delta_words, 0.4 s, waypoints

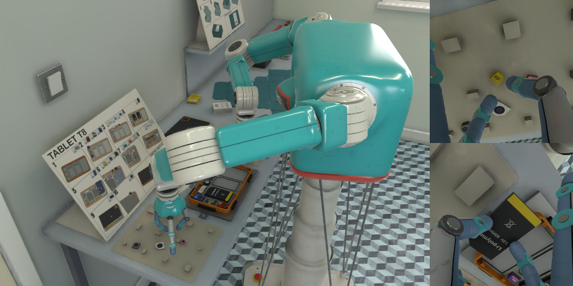R 91 773 1056, 0 100 0, -36 0 -93, 30, tips 0 -22 123, 81 0 120, 0 22 123, -81 0 120. L -131 800 736, 1 100 0, 99 -1 12, 18, tips 0 16 123, 90 0 114, 0 -16 123, -96 0 109. Base. Camera 837, -1 57 82, 100 1 0

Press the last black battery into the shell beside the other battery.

R left 51 down 2 near 84 cw 3 close 15t500508497i504500497m500488495r496500497 L right 0t500500500i504500497m500500500r500500500
